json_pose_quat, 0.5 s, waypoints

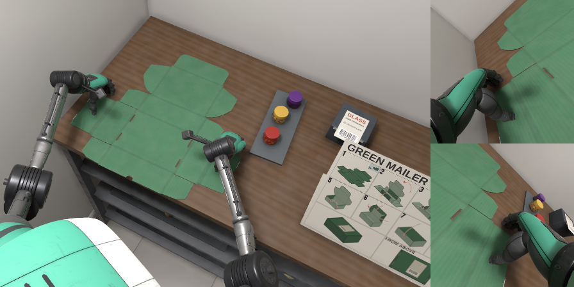R 637 28 16, -3 0 -100, 100 2 -3, 83, tips 15 -2 125, 21 96 125, 4 95 125, -12 96 122, -28 97 106. L 632 476 18, -5 -2 -100, -100 -2 5, 83, tips 15 2 124, 21 -95 125, 4 -96 125, -12 -97 122, -28 -97 106. Base. Camera 39 -180 1124, 48 19 -85, 45 -89 5
{"right": {"position": [0.637, 0.028, 0.016], "rotation": [0.012, -0.700, -0.714, 0.013], "gripper": 0.083, "thumb": [0.015, -0.002, 0.125], "index": [0.021, 0.096, 0.125], "middle": [0.004, 0.095, 0.125], "ring": [-0.012, 0.096, 0.122], "little": [-0.028, 0.097, 0.106]}, "left": {"position": [0.632, 0.476, 0.018], "rotation": [0.025, 0.714, -0.699, -0.013], "gripper": 0.083, "thumb": [0.015, 0.002, 0.124], "index": [0.021, -0.095, 0.125], "middle": [0.004, -0.096, 0.125], "ring": [-0.012, -0.097, 0.122], "little": [-0.028, -0.097, 0.106]}, "base": [0.000, 0.000, 0.000]}

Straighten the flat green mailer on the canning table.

{"right": {"position": [0.635, 0.027, 0.013], "rotation": [0.026, -0.699, -0.714, 0.026], "gripper": 0.084, "thumb": [0.015, -0.002, 0.124], "index": [0.021, 0.096, 0.126], "middle": [0.004, 0.099, 0.126]}, "left": {"position": [0.633, 0.476, 0.013], "rotation": [0.026, 0.714, -0.700, -0.014], "thumb": [0.015, 0.003, 0.124], "index": [0.021, -0.095, 0.126], "ring": [-0.012, -0.096, 0.122]}}
